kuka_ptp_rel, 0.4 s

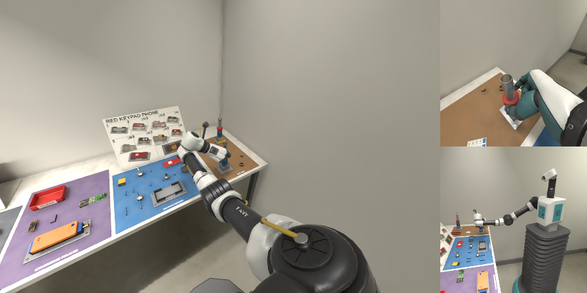R joints 51 15 42 -42 -108 157, 513 -530 111, 19 -62 -76, -95 -30 1, 22, tips 14 21 124, 15 72 125, 7 45 63, -10 43 56, -22 42 51. Torso joints 344. Base. Head -43 35. Camera 76 -65 638, 57 -56 -59, -69 -73 3

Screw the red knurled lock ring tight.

PTP_REL {A1 0.06, A2 -0.02, A3 -0.12, A4 -0.01, A5 0.04, A6 0.04}
GRIP(25.3)
SET_thumb({thumb_x -2.2, thumb_y -25.3, thumb_z 5.9})
SET_index({index_x -3.4, index_y 27.5, index_z 7.0})
